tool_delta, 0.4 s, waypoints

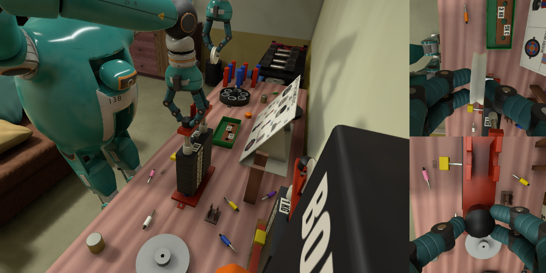R -35 307 494, 5 100 5, 95 -3 -30, 23, tips 0 -20 145, 12 20 147, -12 20 147. L 48 209 824, -4 100 2, 92 4 -38, 9, tips 0 13 145, 12 -13 146, -12 -13 146. Base. Camera 623, 3 60 80, 100 -4 0

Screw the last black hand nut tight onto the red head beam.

R500502500499498608485t500514494i500487495m500487496 L500500500500500500491t500485494i500511496m500512495 B500500500
